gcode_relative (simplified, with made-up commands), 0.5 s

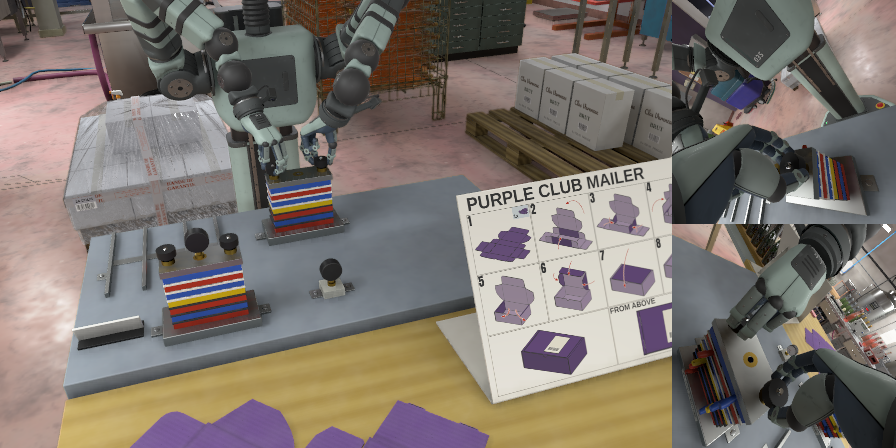R 421 -52 166, 0 0 -100, 93 37 0, 25, tips 3 20 103, 23 55 106, 6 59 105, -9 36 47. L 422 54 166, 0 0 -100, 79 61 0, 21, tips 20 -23 104, 21 -58 105, 4 -56 105, -8 -36 47. Base. Camera 1526 -209 648, -84 22 -49, 28 96 -4

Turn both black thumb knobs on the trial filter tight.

T1 G91 G1 X-0.1 Y-0.4 Z0.1 A0.0 B0.0 C0.0 S40.4
T1 M100 (thumb) 7.8 -8.2 1.3
T1 M100 (index) -2.4 11.4 0.1
T1 M100 (middle) -1.1 6.5 0.0
T1 M100 (ring) 0.0 -1.2 5.5
T2 G91 G1 X0.1 Y-0.4 Z-0.1 A0.0 B0.0 C0.0 S5.9
T2 M100 (thumb) 1.0 0.4 -0.9
